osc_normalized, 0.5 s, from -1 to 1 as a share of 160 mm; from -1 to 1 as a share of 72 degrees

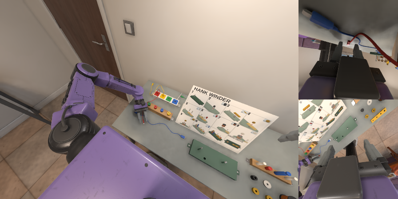R 381 -330 384, 0 0 -100, -48 -88 0, 94. L 336 231 25, -54 -56 -64, 72 -69 0, 36. Base. Camera 111 38 712, 48 30 -82, 53 -85 0

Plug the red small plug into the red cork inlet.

[0.000, 0.000, 0.000, 0.000, 0.000, 0.000, -1.00, 0.000, -0.002, -0.017, 0.000, 0.000, -0.005, 1.00, 0.000, 0.000, 0.000]
